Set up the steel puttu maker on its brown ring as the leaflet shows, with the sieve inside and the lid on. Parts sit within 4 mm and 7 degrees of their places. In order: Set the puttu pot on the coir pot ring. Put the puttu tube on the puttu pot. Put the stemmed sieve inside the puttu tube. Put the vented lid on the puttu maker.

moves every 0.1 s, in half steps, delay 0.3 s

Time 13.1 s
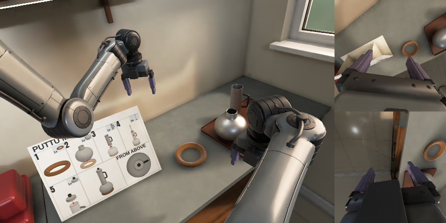C535 R545618343500599511429492570094e503558263 L462597434503600503599497486094e430564353

hold
B502496504
B507486513
B514472525
B520461536
B525453544
B527451546
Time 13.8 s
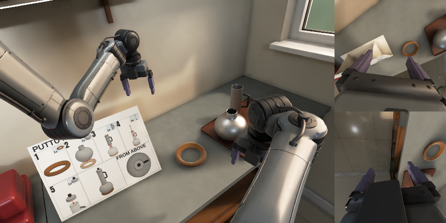C535 R547618344500599511427492568094e506558263 L461597433503600503599497489094e431564352

B525453545
B522458539
B517468530
B510480518
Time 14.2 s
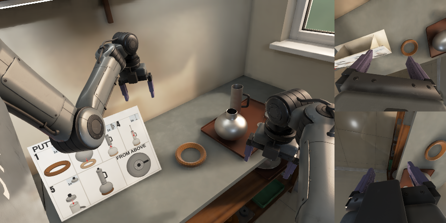C535 R558618348498599511419492558094e526558262 L462597425503600503600497502094e441564341

B504491509
B503490512
B508478525
B514463540
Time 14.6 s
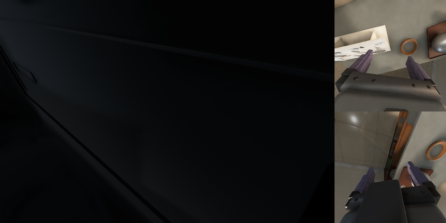C535 R564618351498599511414492551094e542558263 L462597420503600504599497510094e450565333

B518453550
B520449554
B519452550
B515461542
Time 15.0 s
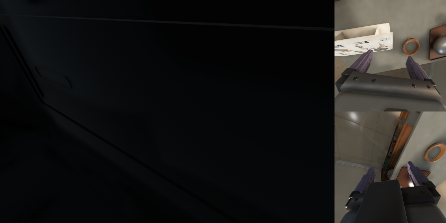C535 R566618354497599511410492543094e550558264 L458597414502600504598497519094e453564328

B510474529
B504488513
B503493511
B507485524
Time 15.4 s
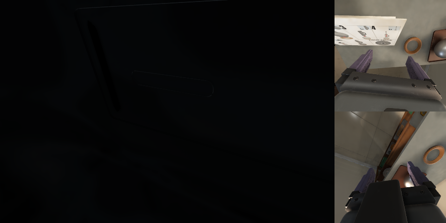C535 R572618360495599510405492530094e569558269 L456597403502600504594497533094e464564317

B514472542
B518464553
B519461557
B518464553
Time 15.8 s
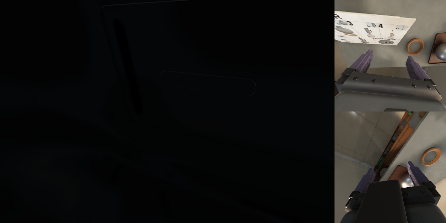C535 R570618363494599510403492524094e574558272 L452597399501600504592497539094e466565314

B514472542
B507484524
B503493511
B507493516
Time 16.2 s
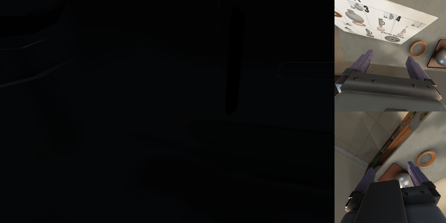C535 R569618372493599509401492508094e587558283 L446597389501600504584497554094e474564306

B515486533
B523478549
B526473556
B526474556
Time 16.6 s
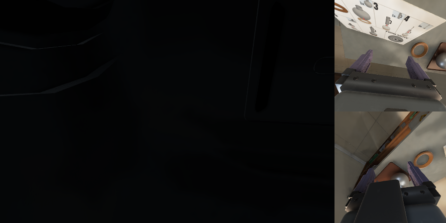C535 R566618376492599508400492501094e591558288 L443597385500600504581497559094e476565304

B522478547
B514485532
B506493515
B507496512
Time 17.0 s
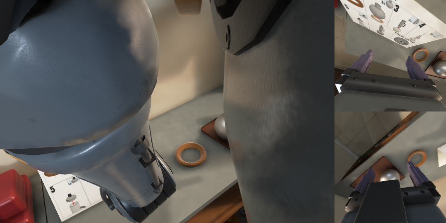C535 R558618389491599507401492485094e596558306 L435597377500600504570497571094e480564303

B517492525
B529485543
B536480554
B538479557
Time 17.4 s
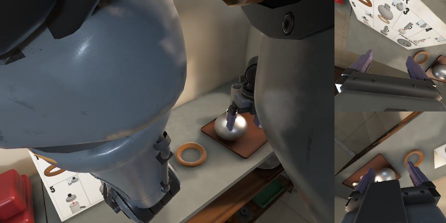C535 R553618393491599506403492479094e597558314 L431597374499600504566497575094e482565303

B534482551
B525486538
B513493520
B507496511
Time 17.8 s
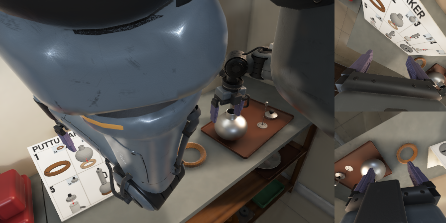C535 R540618409490599505407492463094e596558335 L423597370499600504553497585094e484564307

B514492519
B528484537
B539477551
B544474556
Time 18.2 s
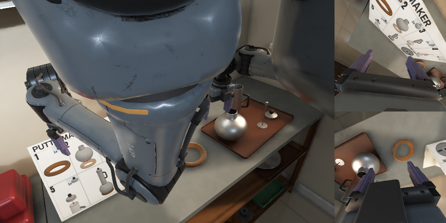C535 R533618414489599504410492457094e594558347 L419597367499600504547497588094e485564310

B542476554
B535481545
B522488528
hold
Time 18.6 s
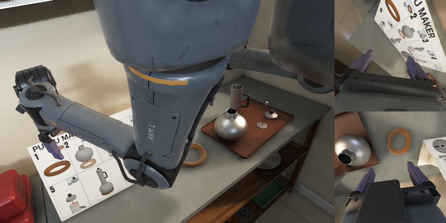C535 R519618428489599502418492444094e590558368 L414597364498600504533497594094e487564316

hold
hold
hold
hold
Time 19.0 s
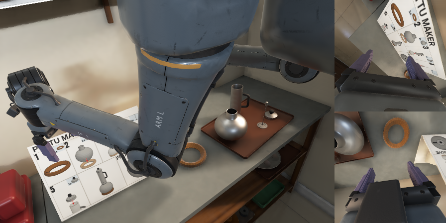C535 R512618434489599501422492438094e586558382 L411597363498600504526497597094e487564321

hold
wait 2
R503500501500504500500
R507502503500510500500
R509504506500514500500
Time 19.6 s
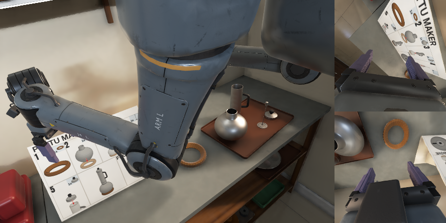C535 R512618433489599502422492438094e586558381 L411597362498600504526497597094e487564320

R511504507501518502500e512504504
R515506509499524503500e518504506
R521508511499530503500e520506502
R522506512499536503500e522506501
